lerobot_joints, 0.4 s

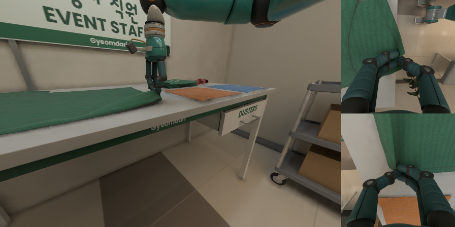R joints 105 75 -64 106 95 -93 57, 514 -234 846, 0 0 -100, 100 -1 0, 0, tips 0 -4 142, 12 6 145, -12 4 144. L joints 103 92 -64 132 -76 89 -115, 386 259 849, -6 0 -100, -100 0 6, 0, tips 0 6 142, 12 -6 145, -12 -7 145. Torso joints 339. Base. Head -34 20. Camera 166 -52 900, 78 -53 -34, -56 -83 0
{"right_j1.pos": 105.1, "right_j2.pos": 75.1, "right_j3.pos": -63.8, "right_j4.pos": 106.4, "right_j5.pos": 95.0, "right_j6.pos": -93.3, "right_j7.pos": 56.7, "right_grip.pos": 0, "right_thumb_x.pos": 0.0, "right_thumb_y.pos": -3.5, "right_thumb_z.pos": 141.9, "right_index_x.pos": 11.5, "right_index_y.pos": 6.3, "right_index_z.pos": 144.9, "right_middle_x.pos": -11.5, "right_middle_y.pos": 4.2, "right_middle_z.pos": 144.0, "left_j1.pos": 103.5, "left_j2.pos": 92.4, "left_j3.pos": -64.0, "left_j4.pos": 131.6, "left_j5.pos": -76.4, "left_j6.pos": 88.8, "left_j7.pos": -115.3, "left_grip.pos": 0, "left_thumb_x.pos": 0.0, "left_thumb_y.pos": 5.6, "left_thumb_z.pos": 142.4, "left_index_x.pos": 11.5, "left_index_y.pos": -6.0, "left_index_z.pos": 144.6, "left_middle_x.pos": -11.5, "left_middle_y.pos": -7.0, "left_middle_z.pos": 144.9, "t1.pos": 339.0, "forward.pos": 0.0, "left.pos": 0.0, "turn_left.pos": 0.0, "pan.pos": -34.3, "tilt.pos": 20.0}

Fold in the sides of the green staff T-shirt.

{"right_j1.pos": 105.0, "right_j2.pos": 75.5, "right_j3.pos": -63.7, "right_j4.pos": 107.1, "right_j5.pos": 95.2, "right_j6.pos": -93.3, "right_j7.pos": 57.0, "right_grip.pos": 0, "right_thumb_x.pos": 0.0, "right_thumb_y.pos": 13.0, "right_thumb_z.pos": 131.7, "right_index_x.pos": 11.5, "right_index_y.pos": -9.3, "right_index_z.pos": 137.3, "right_middle_x.pos": -11.5, "right_middle_y.pos": -9.7, "right_middle_z.pos": 136.9, "left_j1.pos": 103.3, "left_j2.pos": 92.5, "left_j3.pos": -63.9, "left_j4.pos": 131.9, "left_j5.pos": -76.0, "left_j6.pos": 88.7, "left_j7.pos": -115.3, "left_grip.pos": 0, "left_thumb_x.pos": 0.0, "left_thumb_y.pos": -13.3, "left_thumb_z.pos": 131.3, "left_index_x.pos": 11.5, "left_index_y.pos": 8.7, "left_index_z.pos": 137.3, "left_middle_x.pos": -11.5, "left_middle_y.pos": 8.8, "left_middle_z.pos": 137.5, "t1.pos": 339.0, "forward.pos": 0.2, "left.pos": 0.0, "turn_left.pos": 0.0, "pan.pos": -34.2, "tilt.pos": 20.1}
